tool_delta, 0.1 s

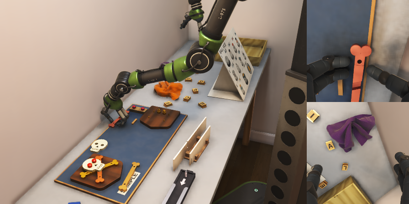R 198 576 1811, -20 95 23, -64 -31 71, 126, tips 0 -75 146, 12 74 147, -12 74 147. L -210 805 1219, 0 100 0, -89 0 46, 26, tips 0 22 129, 12 -21 131, -12 -21 131. Base. Camera 815, -2 50 87, 100 4 0

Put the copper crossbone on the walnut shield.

R500500500500500500500 L499500500500500500495t500496500i500504500m500504500 B500500500
